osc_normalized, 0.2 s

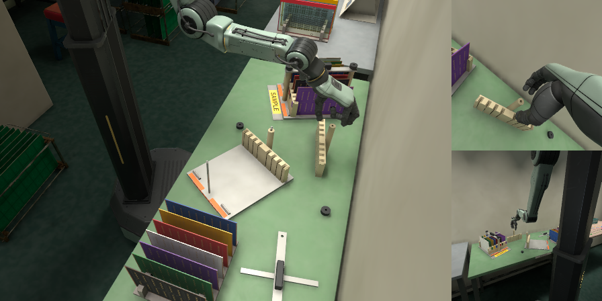R 670 -303 174, 4 0 -100, 96 -26 4, 56, tips 19 19 149, 30 94 150, 8 94 150, -14 49 80. Base. Camera 307 -1108 901, 2 68 -73, 100 -3 -1

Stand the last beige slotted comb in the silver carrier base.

[0.000, 0.000, 0.000, 0.000, 0.000, 0.000, 0.02, 0.000, 0.000, 0.000, 0.000, 0.000, 0.000, 0.000, 0.000, 0.000, 0.000, 0.000, 0.000, 0.000, 0.000, 0.000]
